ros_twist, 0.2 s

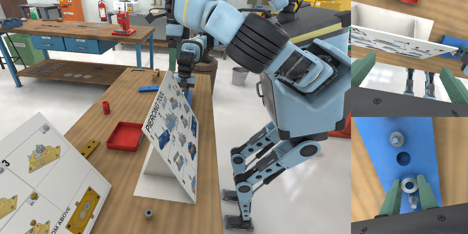R 477 -33 886, 0 0 -100, -100 -1 0, 27. L 496 223 1163, -1 0 -100, 0 -100 0, 110. Base. Camera 416 888 1380, 8 -82 -56, -99 -13 5

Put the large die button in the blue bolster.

right_twist: {linear: {x: -0.002, y: -0.004, z: -0.024}, angular: {x: 0.00, y: 0.00, z: 0.00}}
right_gripper: {position: 0.000}
left_twist: {linear: {x: 0.000, y: 0.000, z: 0.000}, angular: {x: 0.00, y: 0.00, z: 0.00}}
left_gripper: {position: 0.110}
cmd_vel: {linear: {x: 0.000, y: 0.000}, angular: {z: 0.00}}
